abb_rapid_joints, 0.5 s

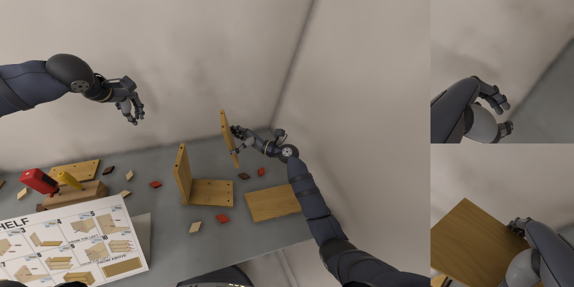R joints 18 20 -14 94 81 -48 25, 577 -65 206, -3 97 -25, 100 4 2, 96, tips 14 -12 121, 21 118 116, 3 118 116, -13 118 114, -27 111 98. L joints 116 62 -108 112 76 -64 48, 553 270 341, 0 0 -100, -100 9 0, 16, tips 15 -32 124, 24 -62 125, 6 -62 125, -10 -40 66, -22 -39 59. Torso joints 779. Base. Head 0 47. Camera 131 0 670, 68 0 -73, 0 -100 0
T_ROB_R: MoveAbsJ [18.0,19.6,-13.7,94.0,80.9,-47.6,24.6], vmax, fine, tool0;
T_ROB_R: g_MoveTo 96.0;
T_ROB_R: Set_thumb [14.1,-11.9,121.4];
T_ROB_R: Set_index [20.8,117.9,116.4];
T_ROB_R: Set_middle [3.3,118.4,116.5];
T_ROB_R: Set_ring [-12.7,118.5,113.9];
T_ROB_R: Set_little [-27.4,110.7,97.7];
T_ROB_L: MoveAbsJ [116.3,62.4,-108.2,111.7,76.1,-64.0,48.2], vmax, fine, tool0;
T_ROB_L: g_MoveTo 15.8;
T_ROB_L: Set_thumb [15.1,-31.6,124.4];
T_ROB_L: Set_index [23.6,-62.4,125.2];
T_ROB_L: Set_middle [6.3,-62.4,125.4];
T_ROB_L: Set_ring [-9.6,-39.8,65.8];
T_ROB_L: Set_little [-21.5,-39.1,59.3];
Set_torso [779.0];
Set_base [0.0,0.0,0.0];
Set_head [0.0,47.0];

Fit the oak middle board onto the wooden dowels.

T_ROB_R: MoveAbsJ [11.4,13.8,-11.0,98.9,86.9,-42.6,25.3], vmax, fine, tool0;
T_ROB_R: Set_thumb [16.6,11.1,125.3];
T_ROB_R: Set_index [20.6,104.2,121.7];
T_ROB_R: Set_middle [3.7,113.7,117.8];
T_ROB_R: Set_ring [-12.2,116.3,115.0];
T_ROB_R: Set_little [-28.6,113.5,95.4];
T_ROB_L: MoveAbsJ [116.3,62.4,-108.2,111.8,76.1,-64.0,48.3], vmax, fine, tool0;
T_ROB_L: g_MoveTo 15.4;
T_ROB_L: Set_thumb [14.9,-31.4,124.4];
T_ROB_L: Set_middle [6.2,-63.0,125.4];
T_ROB_L: Set_ring [-9.6,-39.7,65.8];
T_ROB_L: Set_little [-21.4,-39.1,59.3];
Set_base [0.1,0.0,0.0];
